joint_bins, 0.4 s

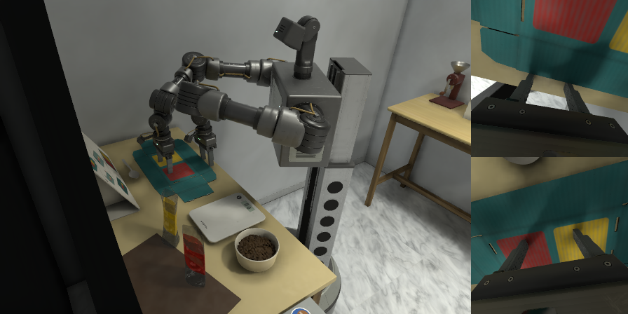R joints 98 0 -112 74 -71 13 -46, 564 -33 15, 0 0 -100, 51 -86 0, 89. L joints 101 -14 -109 95 -70 14 48, 390 -66 17, -8 7 -99, 50 -86 -10, 60. Torso joints 638. Base. Camera 341 1148 808, -5 -84 -54, -100 4 3

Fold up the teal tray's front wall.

128 128 128 128 128 128 128 209 132 133 134 134 127 128 134 140 128 128 128 128
